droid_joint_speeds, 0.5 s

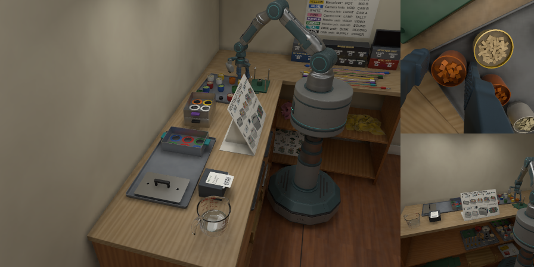R joints 22 47 97 -1 36 23, 567 -219 32, 0 0 -100, 70 71 -1, 58. Torso joints 252. Base. Camera 154 1964 1116, 26 -77 -58, -95 -30 -3

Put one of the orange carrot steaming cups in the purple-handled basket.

[0.00, 0.00, 0.00, 0.00, 0.00, 0.00, 0.54, 0.000, 0.000, 0.000, 0.000]
